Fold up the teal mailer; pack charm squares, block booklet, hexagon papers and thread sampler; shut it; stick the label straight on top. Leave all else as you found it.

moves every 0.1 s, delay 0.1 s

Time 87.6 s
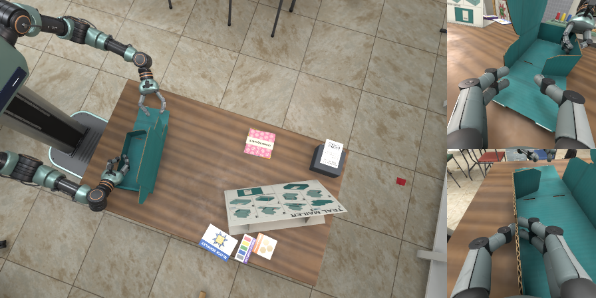C577 R386824316520554582597501476000t500487644i512500644m488501645e302790299 L423819365518535408404487476047t500532645i512469647m488469647e341790444

R497508500 L518500463503498517500
L509501466503497516500
L492502479504497513500
L475499494505498510500
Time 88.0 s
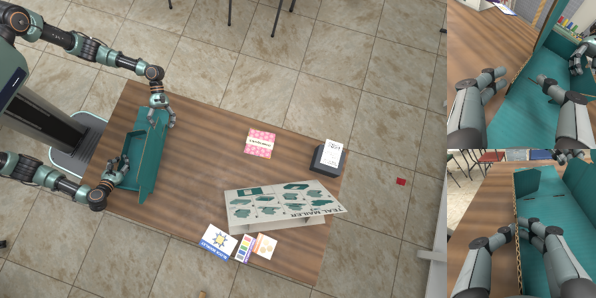C577 R386824316520554582597501476000t500487644i512500644m488501645e302790299 L429820350511542410411464473050t500534645i512467647m488467647e348792430

L464498499506498507500
L462498493505497505500
L466498482503497504500
L471499473501497503500m500502500
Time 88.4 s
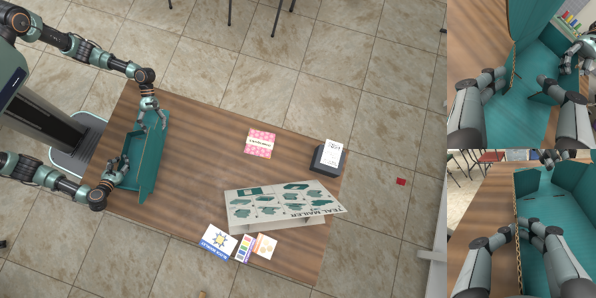C577 R386824316520554582597501476000t500487644i512500644m488501645e302790299 L415820348510550414416458466051t500534645i512467647m488466647e336796431

L480503468501497501500
L488507464501497500500
L499509462502497500500
L510507463504497499500i500502500
